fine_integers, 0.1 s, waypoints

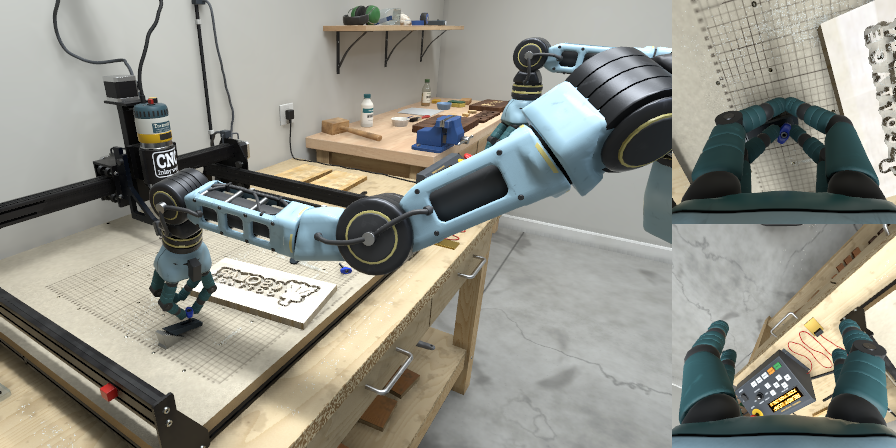R 570 13 209, 0 0 -100, 0 100 0, 112, tips 19 -66 131, 19 66 131, -19 66 131, -19 -66 131. L 386 733 45, 22 15 -96, 52 -85 -1, 0, tips 19 6 128, 19 -4 127, -19 -11 131, -19 13 131. Camera -309 599 481, 90 -18 -40, -20 -98 0
56976,1294,20928,16,-31393,34,11170,1858,-6583,13116,1857,6568,13122,-1857,6568,13122,-1857,-6568,13122,38579,73253,4516,-29231,-8201,-3893,0,1858,639,12765,1857,-419,12698,-1857,-1133,13066,-1857,1254,13146

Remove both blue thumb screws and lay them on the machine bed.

56978,1292,20931,10,-31405,17,11170,1858,-6583,13117,1857,6567,13123,-1857,6567,13123,-1857,-6567,13123,38563,73239,5081,-29232,-8192,-3894,0,1858,1139,12965,1857,-1019,12898,-1857,-633,12866,-1857,654,12846
